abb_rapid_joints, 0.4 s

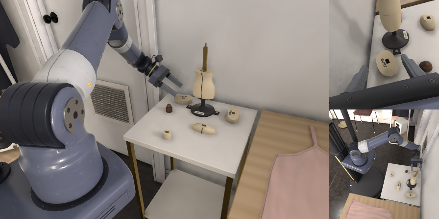R joints -32 76 50 -55 78 -54, 635 146 62, 29 -76 -57, -93 -35 0, 77. Torso joints 482. Base. Camera -46 -388 507, 63 57 -54, 64 -76 -5
MoveAbsJ [-31.8,75.9,50.4,-55.4,77.5,-53.9], vmax, fine, tool0;
g_MoveTo 76.7;
Set_torso [481.5];
Set_base [0.0,0.0,0.0];

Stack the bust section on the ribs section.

MoveAbsJ [-29.8,79.5,49.2,-56.9,75.0,-52.9], vmax, fine, tool0;
